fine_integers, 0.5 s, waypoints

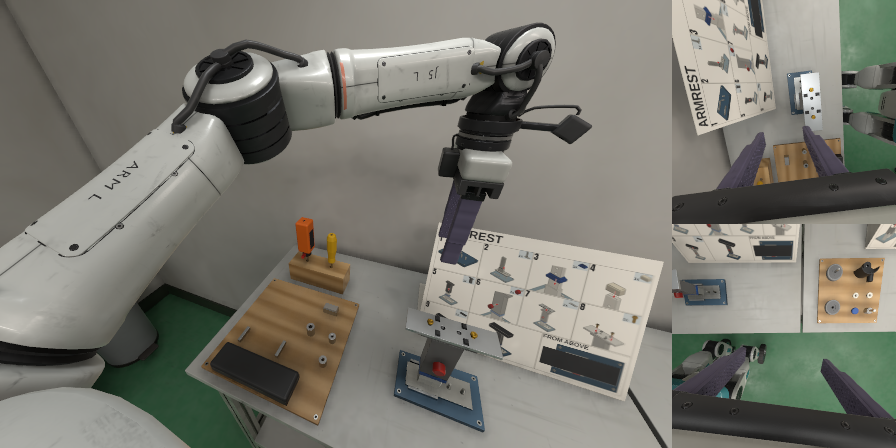R 344 -375 331, 0 0 -100, 0 -100 0, 128. L 522 29 320, 1 0 -100, -98 -18 -1, 64. Base. Head 30 32. Camera 148 44 557, 74 42 -53, 49 -87 0
34362,-37484,33066,-31403,18,-3,12800,52169,2887,32001,-24099,20045,-90,6399,0,0,0,5163,5574

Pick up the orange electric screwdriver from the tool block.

34354,-37478,33083,-31415,20,-4,12800,55785,21749,29448,-23961,20179,-8,6399,-21,-4,-2,5136,5582
